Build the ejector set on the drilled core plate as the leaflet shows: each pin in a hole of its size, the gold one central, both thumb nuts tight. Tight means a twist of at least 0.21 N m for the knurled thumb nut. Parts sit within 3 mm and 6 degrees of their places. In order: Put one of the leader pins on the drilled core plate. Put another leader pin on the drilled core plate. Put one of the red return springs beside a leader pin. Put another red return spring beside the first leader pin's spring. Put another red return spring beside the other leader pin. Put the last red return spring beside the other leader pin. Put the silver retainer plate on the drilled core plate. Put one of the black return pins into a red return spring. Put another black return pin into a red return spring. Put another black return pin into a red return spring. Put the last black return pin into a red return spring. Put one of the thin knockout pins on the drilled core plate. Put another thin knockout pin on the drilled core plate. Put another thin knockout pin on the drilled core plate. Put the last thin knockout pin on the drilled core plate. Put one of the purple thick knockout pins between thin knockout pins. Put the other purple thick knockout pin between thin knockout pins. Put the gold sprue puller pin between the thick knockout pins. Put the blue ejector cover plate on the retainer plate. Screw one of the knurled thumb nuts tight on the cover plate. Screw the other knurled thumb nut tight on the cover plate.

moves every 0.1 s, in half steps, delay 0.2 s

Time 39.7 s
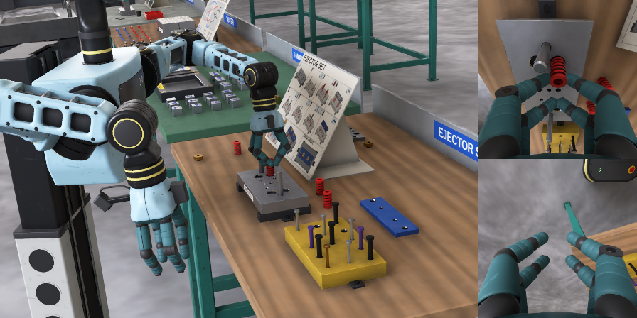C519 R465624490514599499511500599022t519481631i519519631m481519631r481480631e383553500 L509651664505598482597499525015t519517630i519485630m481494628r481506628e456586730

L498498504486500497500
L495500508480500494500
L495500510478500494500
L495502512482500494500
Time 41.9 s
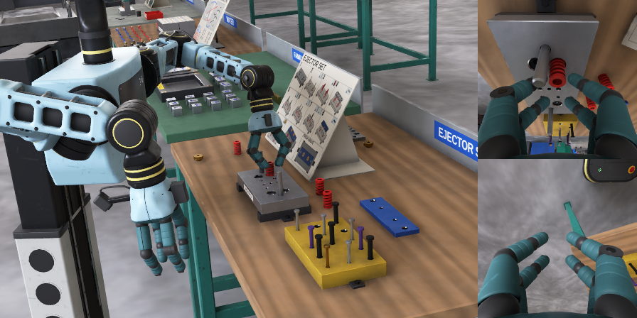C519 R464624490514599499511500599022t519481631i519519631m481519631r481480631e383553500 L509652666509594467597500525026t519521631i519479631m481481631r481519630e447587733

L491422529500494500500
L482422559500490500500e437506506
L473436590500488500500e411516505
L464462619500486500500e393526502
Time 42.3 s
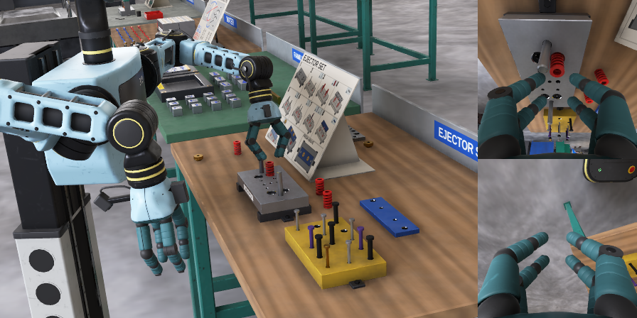C519 R465624490514599499511500599022t519481631i519519631m481519631r481480631e383553500 L508643669510594467596499527030t519523631i519477631m481477631r481523631e441586734

L460486639500484502500
L457508651500482502500
L455522656500480502500
L454530658500480502500e412516479
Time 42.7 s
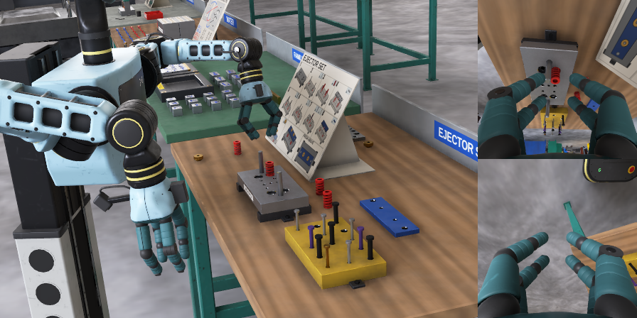C519 R464624490514599499511500599022t519481631i519519631m481519631r481480631e383553500 L503637688513594468594499535030t519523631i519477631m481477631r481523631e423590734

L454532658502480502500e428516479
L454534658502480500500
L454536658502480500500
L457544653502482500500e471506489
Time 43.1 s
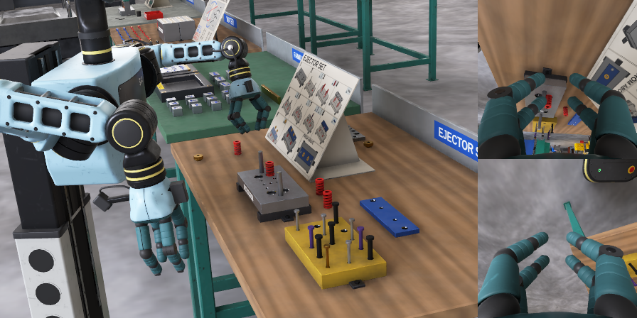C519 R464624490514599499511500599022t519481631i519519631m481519631r481480631e383553500 L496641713516594469589500545030t519523631i519477631m481477631r481523631e410593730

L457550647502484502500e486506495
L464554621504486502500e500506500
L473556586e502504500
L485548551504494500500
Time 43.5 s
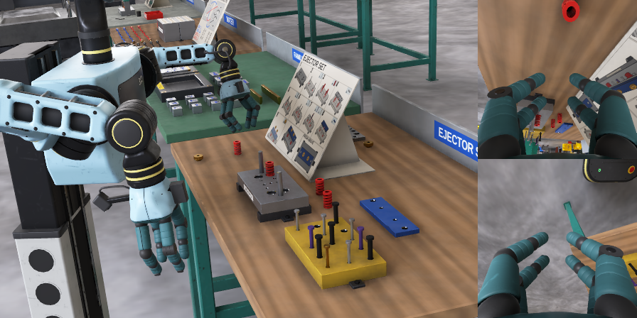C519 R464624490514599499511500599022t519481631i519519631m481519631r481480631e383553500 L489649740519594470584501554030t519523631i519477631m481477631r481523631e407594729

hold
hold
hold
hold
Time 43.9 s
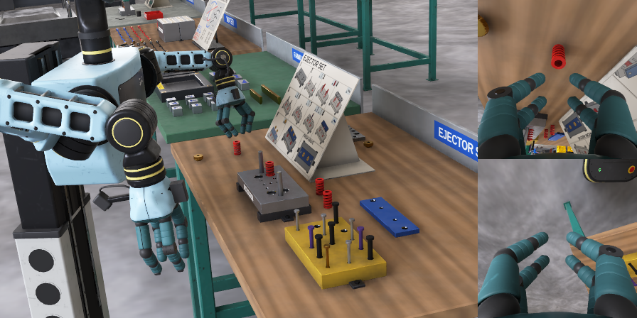C519 R464624490514599499511500599022t519481631i519519631m481519631r481480631e383553500 L487655746519594471583500556030t519523631i519477631m481477631r481523631e408594730

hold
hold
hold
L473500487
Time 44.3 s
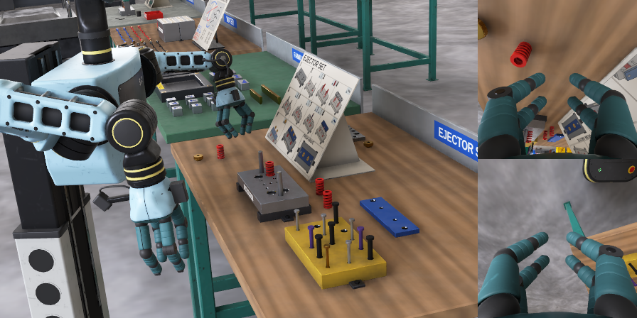C519 R464624490514599499511500599022t519481631i519519631m481519631r481480631e383553500 L487655746519594472582500557030t519523631i519477631m481477631r481523631e408594729

L446500477
L425500467
L423498464e427502461
L444498474e451502471
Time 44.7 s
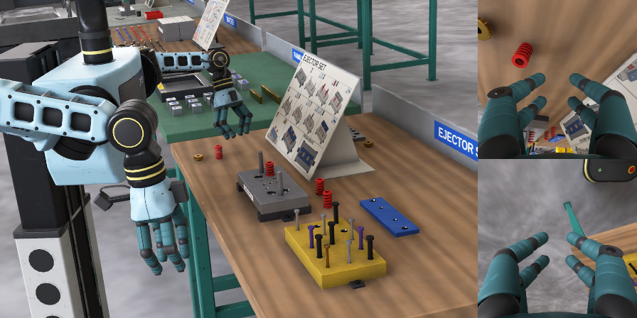C519 R464624490514599499511500599022t519481631i519519631m481519631r481480631e383553500 L481655743520594472582500557030t519523631i519477631m481477631r481523631e401594727

Le474504483
L490500495
hold
hold
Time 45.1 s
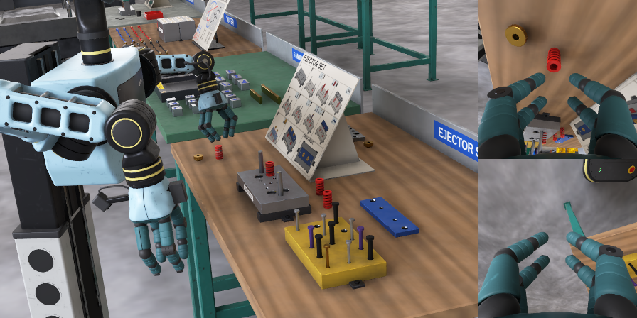C519 R464624490514599499511500599022t519481631i519519631m481519631r481480631e383553500 L474655740520594473582499557030t519523631i519477631m481477631r481523631e395594723

hold
L498508498
L496516498
L496528498
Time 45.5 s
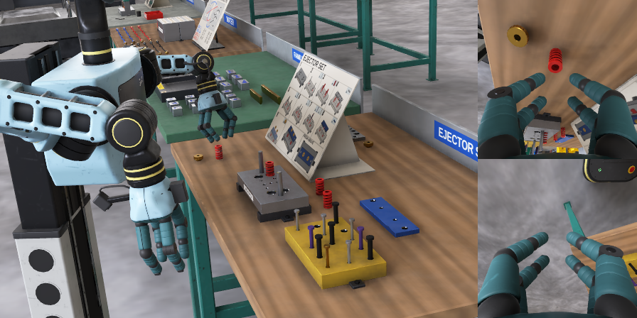C519 R464624490514599499511500599022t519481631i519519631m481519631r481480631e383554500 L474655740519594472582500557030t519523631i519477631m481477631r481523631e395594723

L496534500
L498534500
L500528500
L500518498
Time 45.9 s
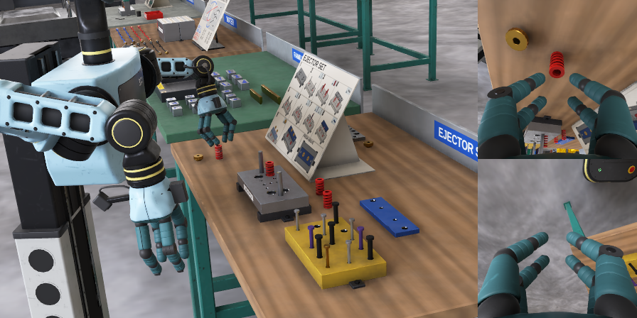C519 R464624490514599499511500599022t519481631i519519631m481519631r481480631e383554500 L473660740519594472582500557030t519523631i519477631m481477631r481523631e395595723

hold
hold
L500500500t500496500i500505500m500504500r500496500
hold
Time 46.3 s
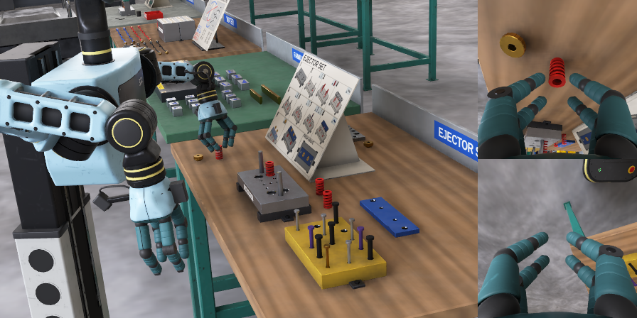C519 R464624490514599499511500599022t519481631i519519631m481519631r481480631e383554500 L473663740519594472582500557030t519523631i519477631m481477631r481523631e395595723

Lt500496500i500505500m500504500
Lt500496500i500504500m500504500r500496500
Lt500498499i500504499m500503499
Lt500495498i500509497m500509497r500492497
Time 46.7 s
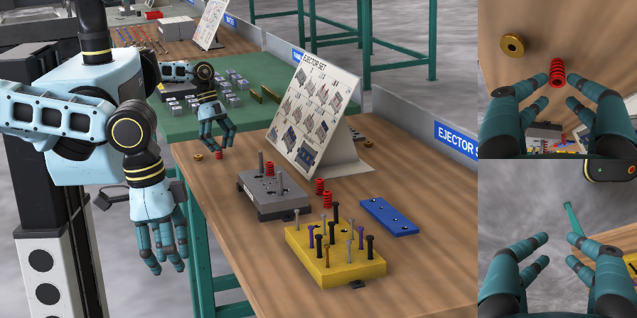C519 R464624490514599499511500599022t519481631i519519631m481519631r481480631e383554500 L473663740519594472582500557020t519518631i519482631m481481631r481519631e395595723

Lt500492497i500514495m500513495r500487495
Lt500491498i500514495m500512496
hold
Lt500491497r500496499
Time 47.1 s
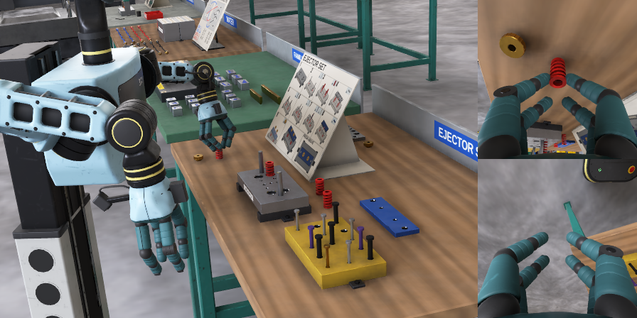C519 R464624490514599499511500599022t519481631i519519631m481519631r481480631e383554500 L473663740519594472582500557016t519517630i519485630m481490628r481510628e395595723

hold
hold
hold
hold
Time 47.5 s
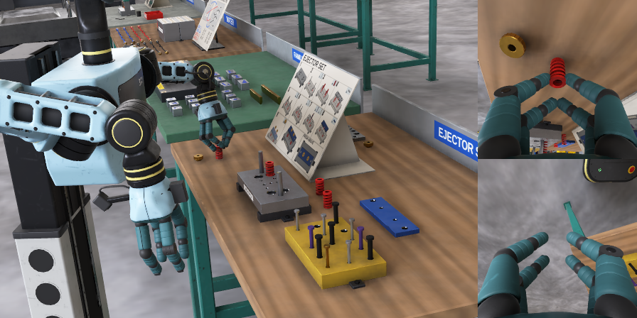C519 R464624490514599499511500599022t519481631i519519631m481519631r481480631e383554500 L473663740519594472582500557015t519516630i519484631m481493627r481507627e395595723

L500500498
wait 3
L503478492500504500500e496500498
L506456480500508500500e496498498
L517430449502520502500e502490502
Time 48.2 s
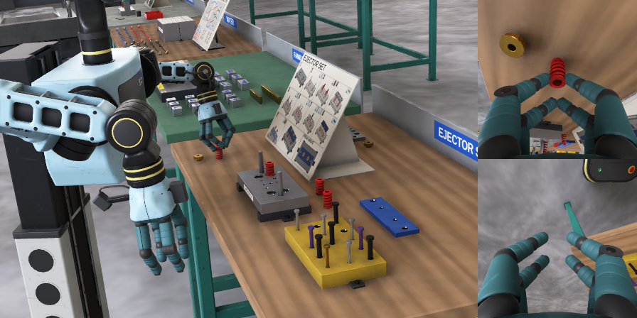C519 R464624490514599499511500599022t519481631i519519631m481519631r481480631e383554500 L473662740519594472583500556015t519516630i519484631m481493627r481507627e395595723

L528418416504534502500e511484509
L539416385504546502500e523486516
L545418366504556502500e542484526
L546424356506562503500e559486534
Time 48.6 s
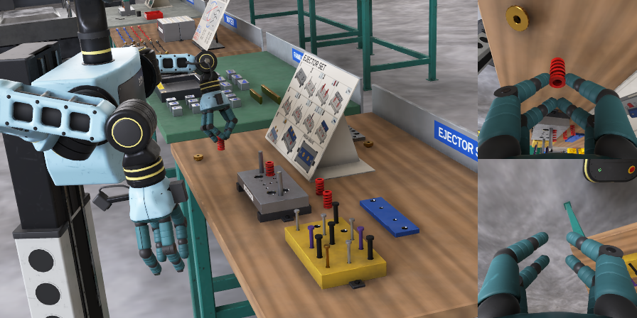C519 R464624490514599499511500599022t519481631i519519631m481519631r481480631e383554500 L478649726513595471592499540015t519516630i519484631m481493627r481507627e396593724

L544426354506568503500e578488540
L544430354506572503500e598490544
L544430354506574501500e622484542
L545432354506574501500e645480536
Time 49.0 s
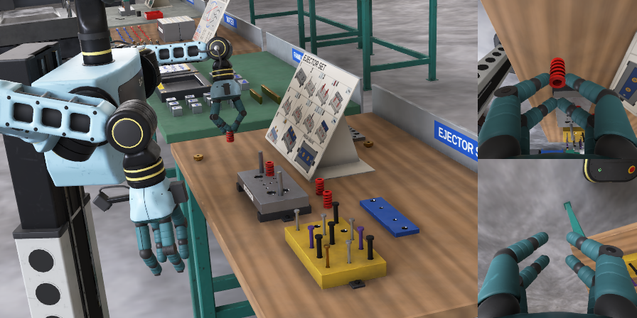C519 R464624490514599499511500599022t519481631i519519631m481519631r481480631e383554500 L485637703501596473600500503015t519516630i519484631m481493627r481507627e407591730

L545436352506572499500
L545448354504570498500
L542468359504566498500
L536504379502558498500
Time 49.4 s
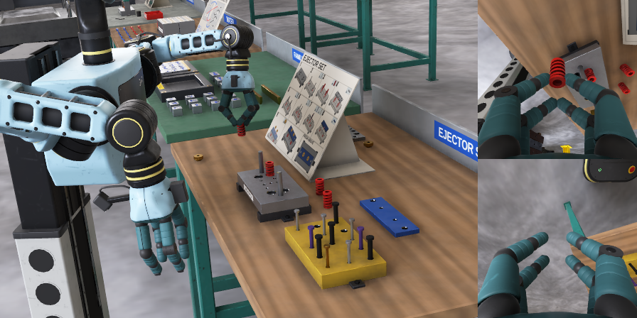C519 R464624490514599499511500599022t519481631i519519631m481519631r481480631e383553500 L492627679491597479593501464015t519516630i519484631m481493627r481507627e432587735

L527542406502550496500
L516586441500544496500
L505614470500542496500
L497616490500534496500
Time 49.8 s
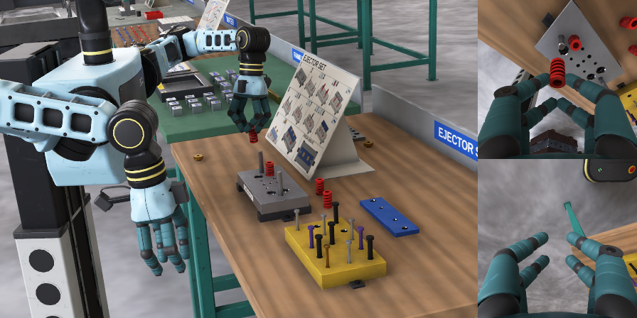C519 R465624490514599499511500599022t519481631i519519631m481519631r481480631e383553500 L497632665487598484581501441015t519516630i519484631m481493627r481507627e453584731

L494596497500522496500
L496560502500512498500
hold
hold
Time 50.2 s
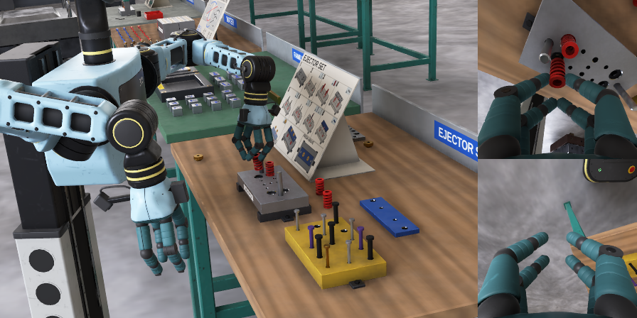C519 R465624490514599499511500599022t519481631i519519631m481519631r481480631e383554500 L497649664486598487571501429015t519516630i519484631m481493627r481507627e456587730

hold
L498500500500500498500
hold
hold
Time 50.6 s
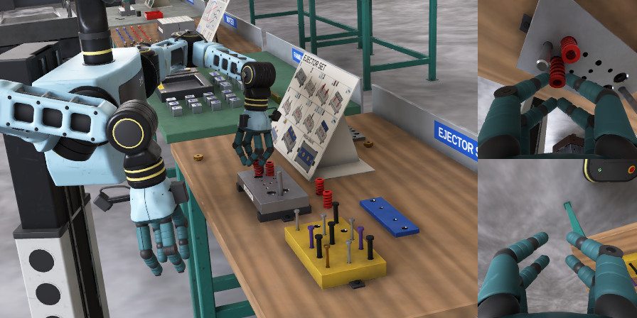C519 R465624490514599499511500599022t519481631i519519631m481519631r481480631e383554500 L497650664486598487570500429015t519516630i519484631m481493627r481507627e456587730

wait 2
L500500502498500502500
L500502502
L500506502498500502500
L498508500
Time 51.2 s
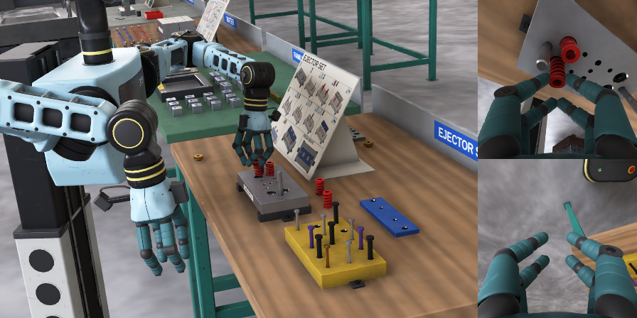C519 R465624490514599499511500599022t519481631i519519631m481519631r481480631e383554500 L497650664486598486570500429015t519516630i519484631m481493627r481507627e456587730

L496508500
L496506498498500502500
L494502497
L496500498493500505500
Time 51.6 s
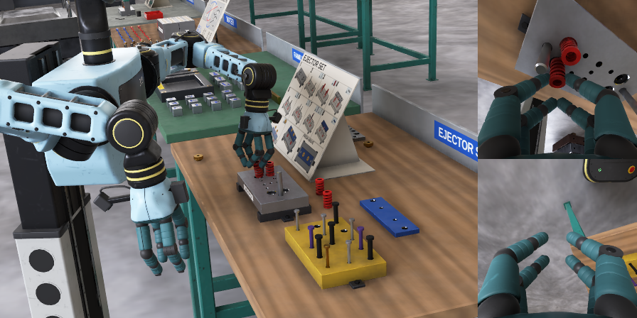C519 R465624490514599499511500599022t519481631i519519631m481519631r481480631e383554500 L497651664485598486570500429015t519516630i519484631m481493627r481507627e456587730

L500498502489500509500
L503498506486500515500
L507500509485500515500
L507502509487500513500
